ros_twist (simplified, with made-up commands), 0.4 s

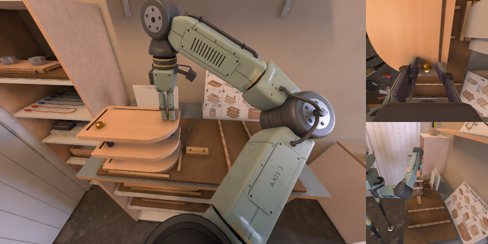R 590 86 244, 0 0 -100, 100 0 0, 42. Base. Head 5 40. Camera 241 8 489, 76 7 -64, 9 -100 0

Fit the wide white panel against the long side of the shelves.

twist: {linear: {x: 0.025, y: 0.010, z: 0.071}, angular: {x: 0.34, y: 0.00, z: 0.00}}
gripper: {position: 0.042}
cmd_vel: {linear: {x: 0.000, y: 0.000}, angular: {z: 0.000}}
head: {pan: 0.00, tilt: 0.00}
